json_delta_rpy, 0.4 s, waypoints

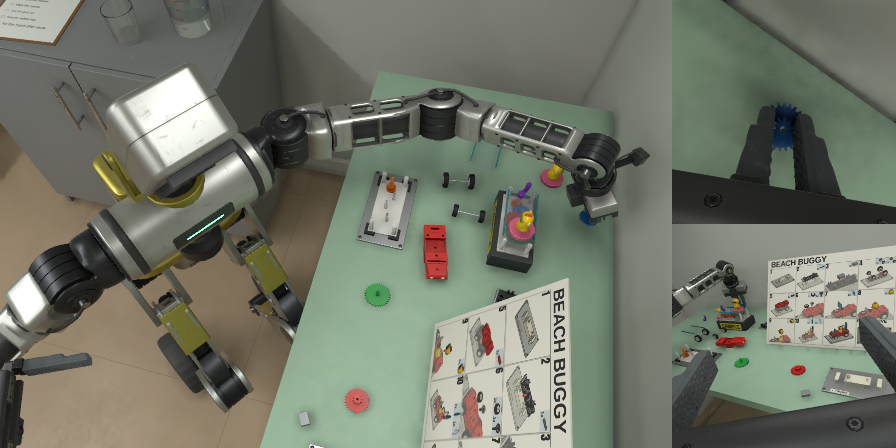R 308 -276 311, 48 87 -7, 87 -48 4, 110. L 510 622 51, 20 30 -93, 83 -56 0, 16. Base. Camera 619 -132 961, -40 33 -85, 65 76 -1

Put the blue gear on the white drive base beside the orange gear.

{"right": {"position": {"x": -0.1, "y": 0.0, "z": 0.0}}, "left": {"position": {"x": -31.1, "y": -13.6, "z": 55.5}, "rotation": {"roll": 0.2, "pitch": 0.2, "yaw": -2.3}, "grip": 0.00}}
